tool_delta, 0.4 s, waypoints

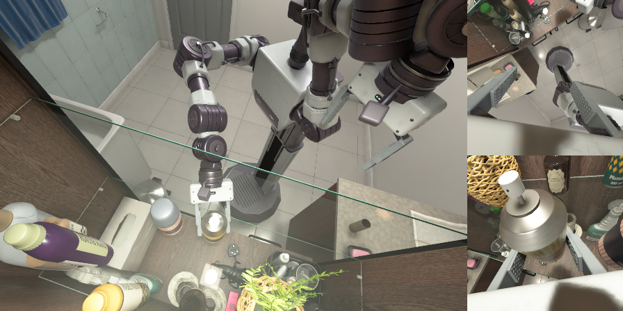R 6 603 116, 10 59 -80, -99 0 -13, 65. L 250 308 232, 0 100 0, -47 0 88, 104. Camera 631, 8 86 51, 100 -10 0

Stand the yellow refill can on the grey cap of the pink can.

R512500491500500500487 L500500500500500500500
